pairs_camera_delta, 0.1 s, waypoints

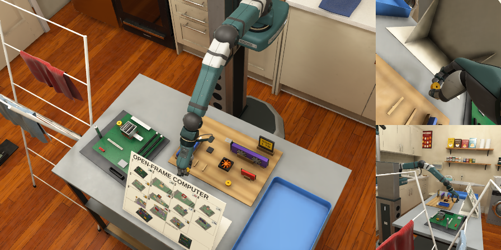R -3 192 1673, 9 56 82, -49 74 -46, 17, tips 15 27 124, 24 58 125, 6 61 125. Base. Camera 1547, -9 -57 -82

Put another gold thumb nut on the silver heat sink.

position x=+1 y=+0 z=+0 rotation rx=-0.1 ry=-0.1 rz=-0.3 grip=-15 thumb thumb_x=+0 thumb_y=+10 thumb_z=-3 index index_x=+0 index_y=-3 index_z=-1 middle middle_x=+0 middle_y=-5 middle_z=-2 | base forward=-22 left=+0 turn_left=+0.0
